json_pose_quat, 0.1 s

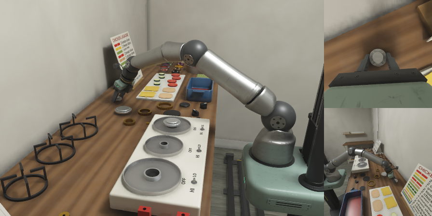R 757 -298 17, 47 -18 -86, -34 -94 0, 48. Base. Camera 277 986 518, 17 -91 -38, -98 -19 1
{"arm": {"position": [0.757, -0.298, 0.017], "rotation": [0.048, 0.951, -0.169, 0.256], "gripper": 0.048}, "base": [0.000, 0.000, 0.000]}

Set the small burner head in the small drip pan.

{"arm": {"position": [0.756, -0.296, 0.021], "gripper": 0.034}}
